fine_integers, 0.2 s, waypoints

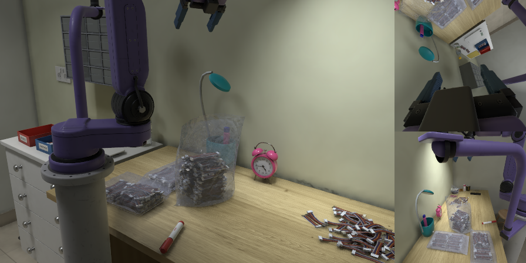R 301 261 544, -29 61 -74, -94 -33 9, 94. Camera 201 -826 564, 9 95 -30, 100 -10 0
30069,26083,54351,-21341,15643,9015,9400

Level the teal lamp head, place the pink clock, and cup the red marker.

30069,26083,54351,-21341,15643,9015,9400
